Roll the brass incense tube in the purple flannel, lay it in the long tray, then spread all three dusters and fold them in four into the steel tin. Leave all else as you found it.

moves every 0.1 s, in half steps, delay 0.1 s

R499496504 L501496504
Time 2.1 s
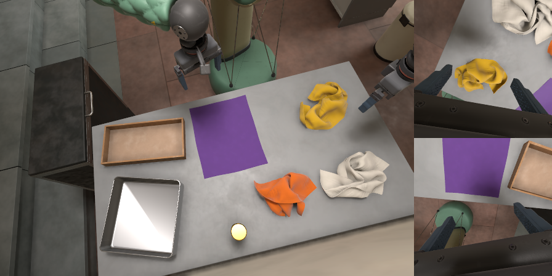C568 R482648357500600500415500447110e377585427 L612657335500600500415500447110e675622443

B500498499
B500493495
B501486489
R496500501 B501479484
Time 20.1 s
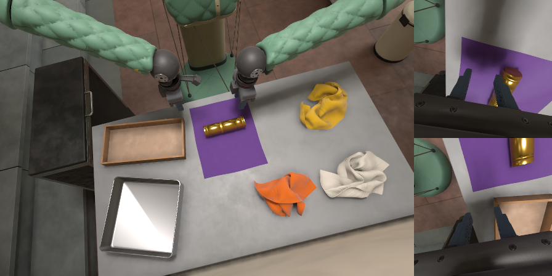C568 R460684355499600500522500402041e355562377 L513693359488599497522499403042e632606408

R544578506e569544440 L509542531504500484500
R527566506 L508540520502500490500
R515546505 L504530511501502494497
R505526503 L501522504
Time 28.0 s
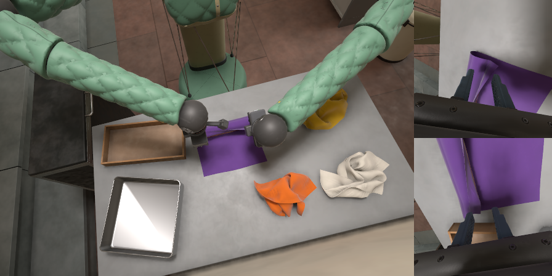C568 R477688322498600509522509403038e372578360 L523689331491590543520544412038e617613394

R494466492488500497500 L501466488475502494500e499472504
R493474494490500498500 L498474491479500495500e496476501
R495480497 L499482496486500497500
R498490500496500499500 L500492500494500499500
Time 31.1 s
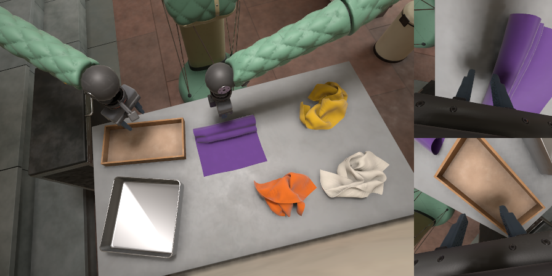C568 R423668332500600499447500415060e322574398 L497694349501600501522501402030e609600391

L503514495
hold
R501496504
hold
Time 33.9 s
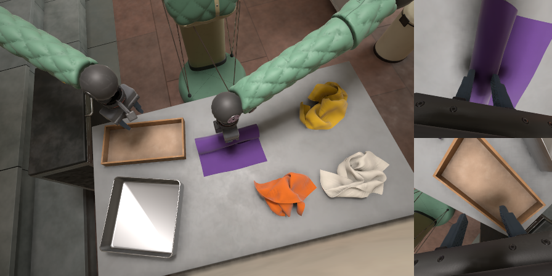C568 R422668333500600500447500415060e321574399 L502696325501600500522500402031e605605388

L508492475500500500496
L508494475
L508496475
L508498473498500500503
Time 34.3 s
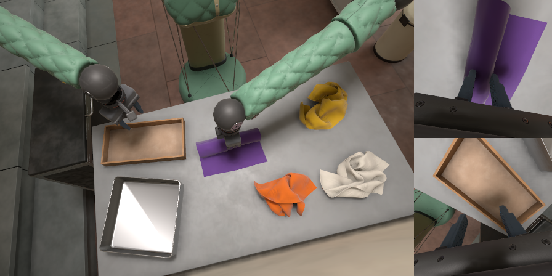C568 R422668333500600500447500415060e321574399 L503695319501600501522500402027e604605387

L508500473
L508500473
L508502473
L509502471
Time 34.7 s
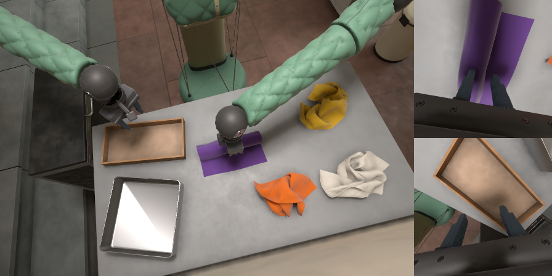C568 R422668333500600500447500415060e321574399 L504695313501600500522500402030e603606386

L509504471
L509506471
L509510471e475516484
L508512475
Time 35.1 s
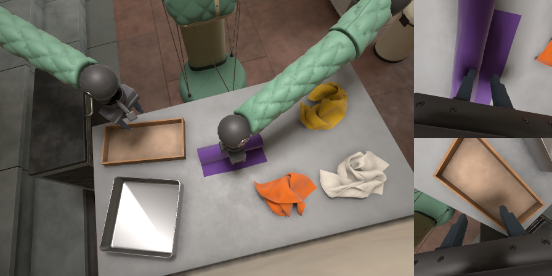C568 R422668333500600500447500415060e321574399 L506695307501600500522500402030e601608385

L505506487
L503498497
hold
hold
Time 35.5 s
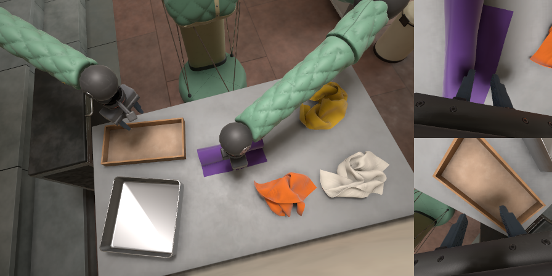C568 R422668332500600500447500415060e321574399 L507697303501600500522500402030e599609384

hold
hold
L502498500
hold
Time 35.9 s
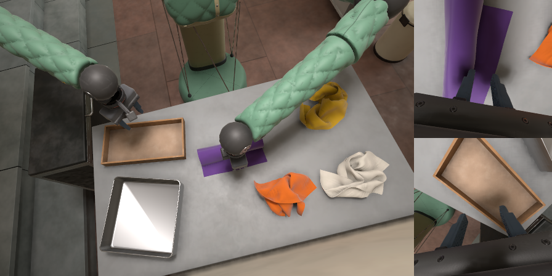C568 R422668333500600500447500415060e321574399 L507697303501600500522500402030e599609384

L503498503
hold
L502498502
hold
L499488504
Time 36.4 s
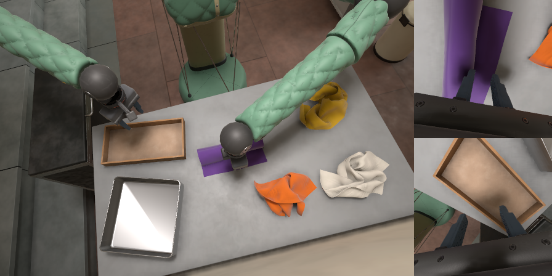C568 R422668333500600500447500415060e321574399 L507697303501600500522500402030e599609384

L500472510
L497464522
L493470539
L490480555
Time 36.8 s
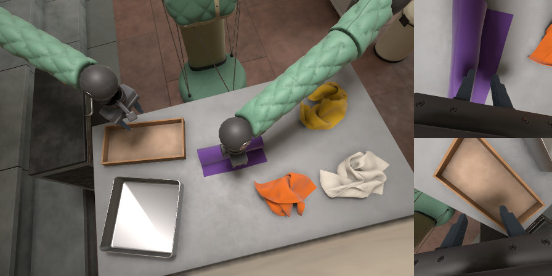C568 R422668333500600500447500415060e321574399 L506693305501600500522500402030e600606385

L487488567
L486498571e509494506
L486508569
L490512555
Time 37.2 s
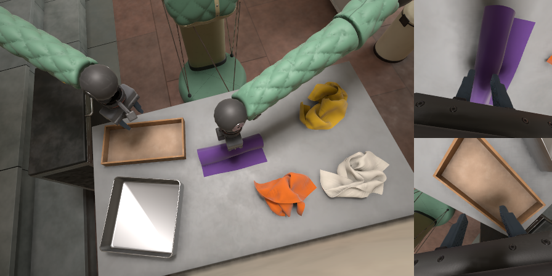C568 R422668333500600500447500415060e321574399 L504691319501600500522499402030e604603387

L493510539
L498512520
L502518502
L505516489
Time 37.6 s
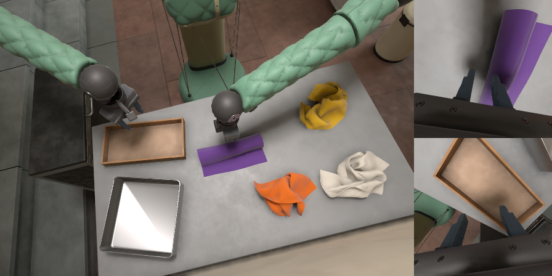C568 R422668333500600500447500415060e321574399 L502695325501600500522499402030e606603388

L506502481
L507492477
L508490475
L506492475
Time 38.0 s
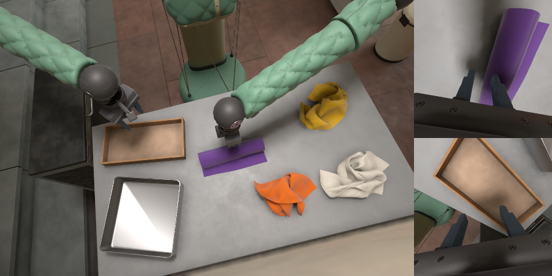C568 R422668332500600500447500415060e321574399 L503696320501600500522500402030e605605388

L506494473
L508496473
L508496473
L508498473
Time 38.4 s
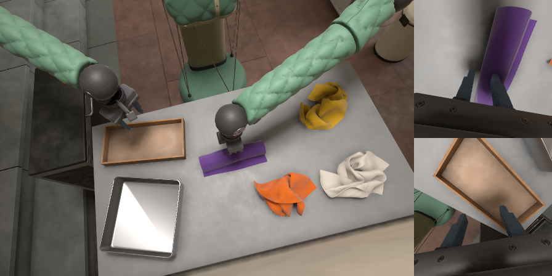C568 R422668333500600500447500415060e321574399 L504695315501600500522500402030e604606387

L508500473
L508502473
L508504473e480514487
L508506475e480514487
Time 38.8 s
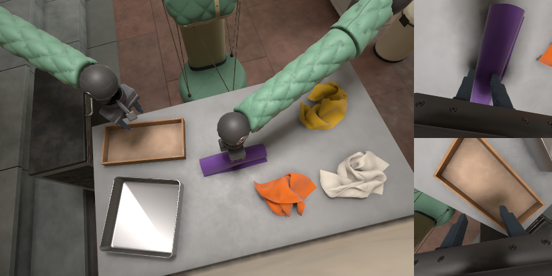C568 R422668333500600500447500415060e321574399 L506695308501600500522500402030e602607385

L507510477e477518485
L507508477
L507502477
L507498479
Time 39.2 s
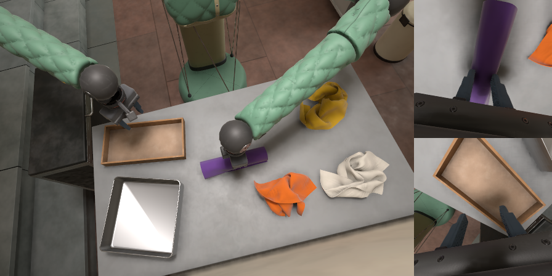C568 R422668333500600500447500415060e321574399 L507696303501600500522499402030e599608384

L507492477
L508492475
L508494473
L508496475
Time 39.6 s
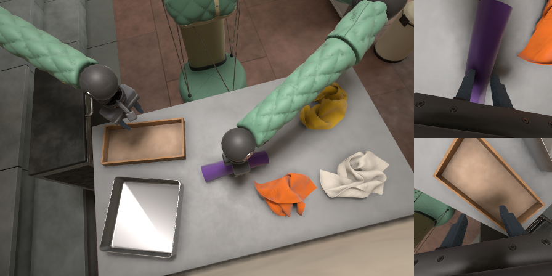C568 R422668333500600500447500415060e321574399 L508695297501600500522500402030e597609383

L508498473
L506498481
L504498491
hold
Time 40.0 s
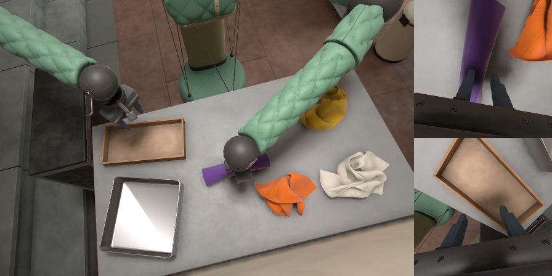C568 R422668332500600500447500415060e321574399 L509695292501600500522500402030e595610381

hold
hold
L505478505500500500503
L508454508500502500510
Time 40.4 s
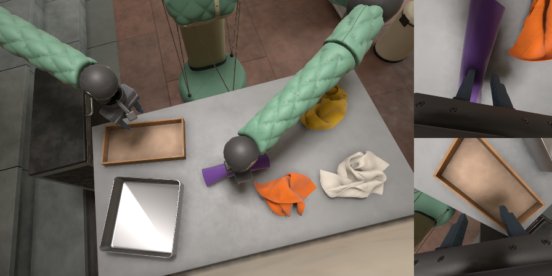C568 R422668333500600500447500415060e321574399 L509694292501600500522500402030e595610381

L518440519500512500500
L530442531500522500507
L549446548500528502500e547478529
L564452560500530502507
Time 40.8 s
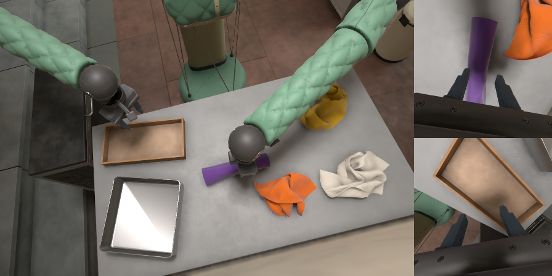C568 R422668333500600500447500415060e321574399 L514683296501600500511500401047e600605385

L574460570500530500500
L578466573500532498506
L578474573502532500500
L576480573502532500503e568502554
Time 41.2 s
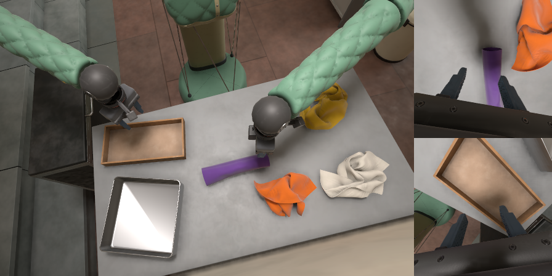C568 R423668333500600500447500415060e321574399 L529676311501600499488500401060e617600396

L569486565502532500500e556500550
L566488562500532500504
L566490562500534500500
L566490562502534500503
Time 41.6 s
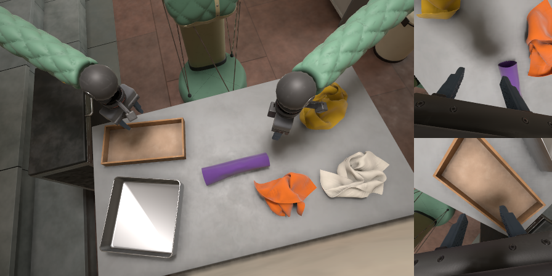C568 R422668333500600500447500415060e321574399 L543673324500600499466499406067e632599410

L564492560502534498500
L562492559500534498503
L561492559500532500500e544508557
L562492559502532500503e542506559
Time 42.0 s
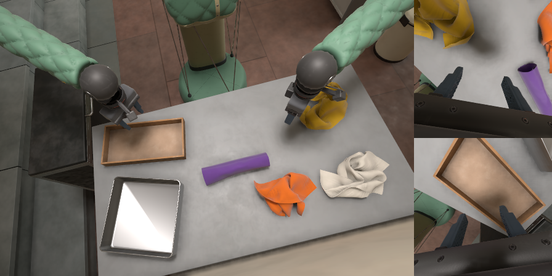C568 R423668333500600500447500415060e321574399 L557672336501600499443500418073e644600424

L564492560502534500500
L563494557500534500504
L563494557500532500500
L563494557500534500503
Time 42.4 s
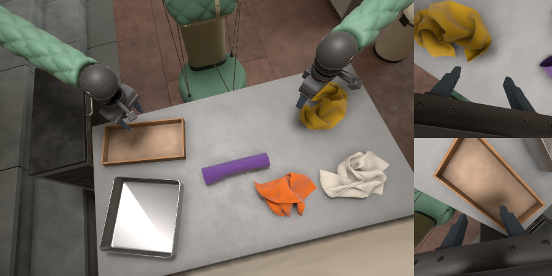C568 R422668333500600500447500415060e321574399 L570671348500600500425500434080e654602439

L561494557502534500500e532514565
L561496557502532500503e530512566
L559496556500532498500
L559496554500532498503
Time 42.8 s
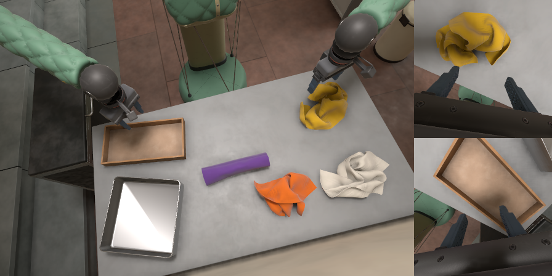C568 R423668333500600500447500415060e321574399 L583670360500600500411500454086e662605455

L554496551500530500500
L548496544502526500500
L536498533502520500500
L524498522500514500500
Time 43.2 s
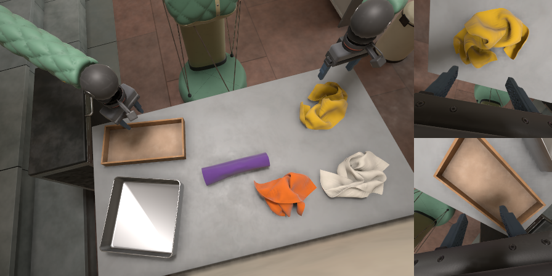C568 R423668333500600500447500415060e321574399 L594670369500600500404500473089e667609470

L511498513
L503496507500502498500
hold
hold
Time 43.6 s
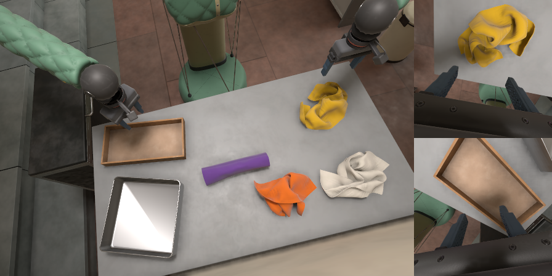C568 R423668333500600500447500415060e321574399 L596670372501600500402501478089e669611475

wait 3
L498496502
hold
hold
L498498502
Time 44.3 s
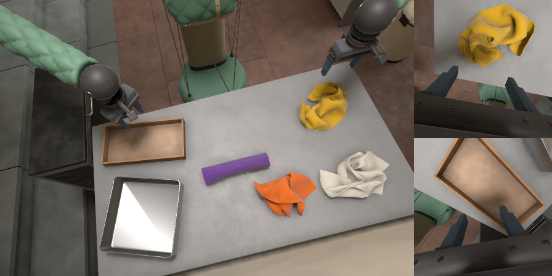C568 R423668333500600500447500415060e321574399 L596670372501600500403501478089e669611475

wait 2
R498498502
R496496501
R492496498
R490494498498500500500
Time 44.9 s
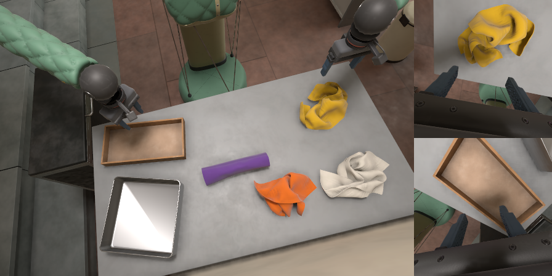C568 R422668332500600500447500415060e321574399 L596670371501600500402501478089e669611474

R488494497496500499500
R486492497496500499500
R482492496496500499500
R479492495496498499500e497500505
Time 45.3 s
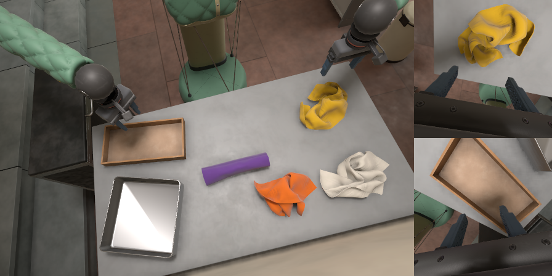C568 R420667331501600497447498415060e319575401 L596670371501600500403501478089e669611474

R477492495494498499500e496496509
R475490492494500499500e494498509
R475490492494500499500e491500510
R471490491492498498500e491502512
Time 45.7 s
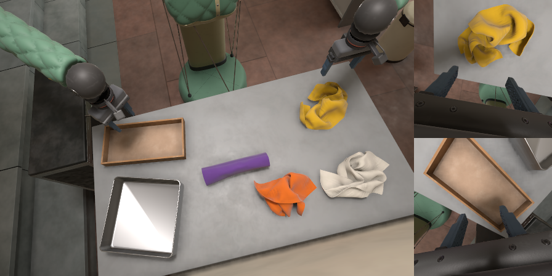C568 R415665330502600494447496415060e316576405 L596670371501600500403501478089e669611474

R469490493492498500500e488502516
R469488493492498500500e491500514
R467488492492498498500e488504516
R465488490490498498500e485506519
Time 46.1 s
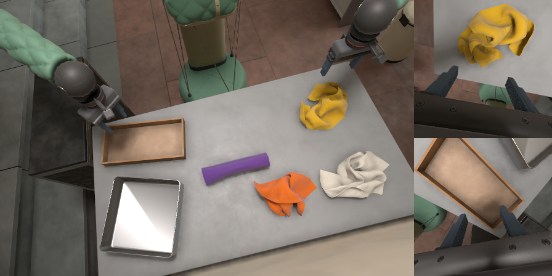C568 R409664327502599488449491415060e312577410 L596670371501600500403501478089e669611474

R465490492490498500500e485508519
R463490492490498500500e485508519
R463488492490498498500e485508521
R463490492490496498500e485510521
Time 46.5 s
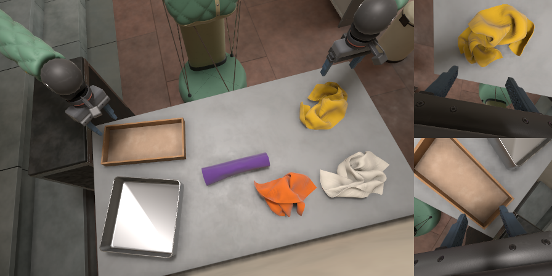C568 R401662325504598481450486415060e307580417 L596670371501600500403501478089e669611474

R462492494490496500500e485514521
R462490494488496499500e482516525
R462492494488496497500e482516527
R465492492488496497500e485516523
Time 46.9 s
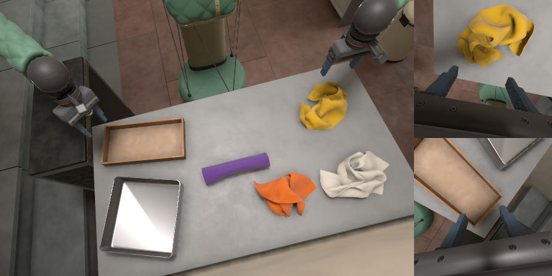C568 R393661323506596474452480415060e301584424 L596670371501600500403501478089e669611474

R467494492488496499500e485520521 Le500494492
R467496492488494499500e485522519
R469498493488494499500e483526521
R471498493486494499500e485526521
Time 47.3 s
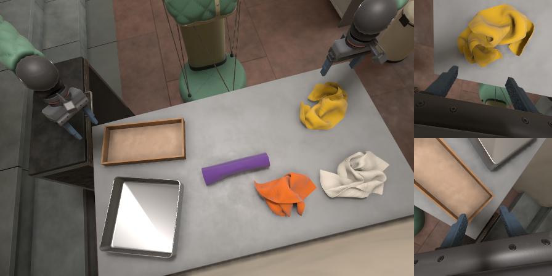C568 R386660321509594466455473415060e296591431 L595670371501600500402501478089e668610474

R475498494486492499500e485528521
R479498495486492499500e488528518
R481500494486492499500e489534514
R483502492486490499500e491534510
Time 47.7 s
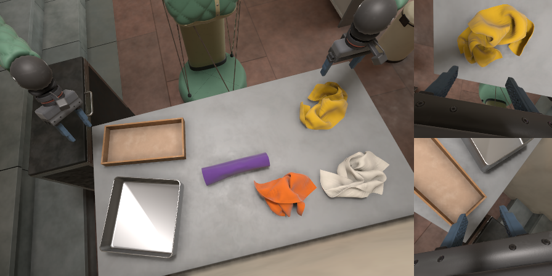C568 R381661319512590457459465415060e292601437 L595670371501600500403501478089e668610474

R487504493486490499500e491530512
R492504492486490499500e493518511
R498502491486488499500
R502502492485488501500
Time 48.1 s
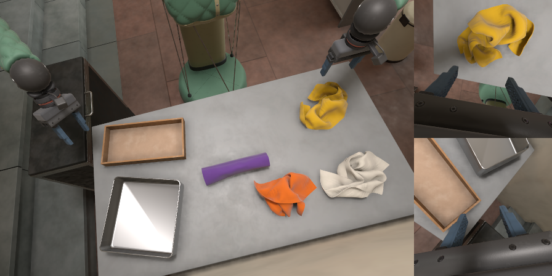C568 R379662316517585450466457416060e289611441 L595670371501600500403501478089e668610474

R506504491484488500500e496546499
R510506490484488498500e497570493
R515508489486488499500e498586489 L502498502
R519510488488488497500e504600480
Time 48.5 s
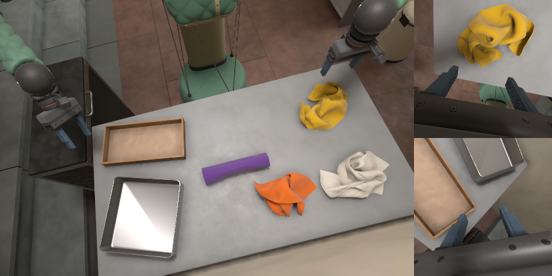C568 R381664313522579443473448419060e288616442 L595670371501600500403501478089e668610474

R526516485491490496500e506612475
R528516484491492496500e510612474
R535518481493492494500e516606465
R537524482497492493500e521596460
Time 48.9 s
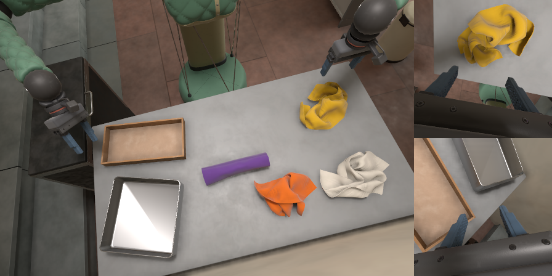C568 R387667309528574439477444421060e289631439 L595670371501600500403501478089e668610474

R541524481501492494500e525588454
R547528482504494493500e528578451
R553530481504494493500e533572446
R558528480506494493500e536566442
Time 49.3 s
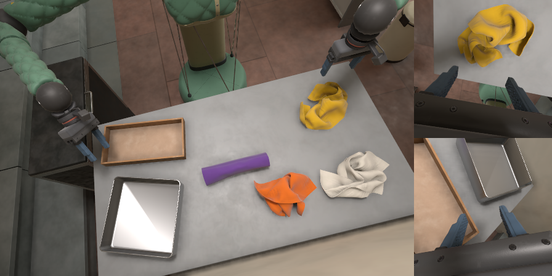C568 R396674304535574442478446419060e292646431 L595670371501600500403501478089e668610474

R564526480506492493500e538562441
R569524483506490493500e543558438
R573522484505490495500e543550438
R578518483505490495500e548540431
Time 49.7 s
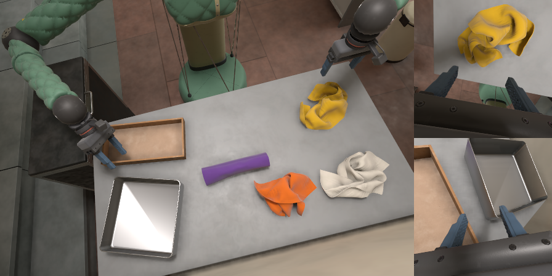C568 R409680300542574448481451415060e299657420 L596670371501600500403501478089e668610474

R582516484507490495500e551536429
R583516486509490498500e553530428
R587514489509490498500e555526428
R586512491508490500500e557520429
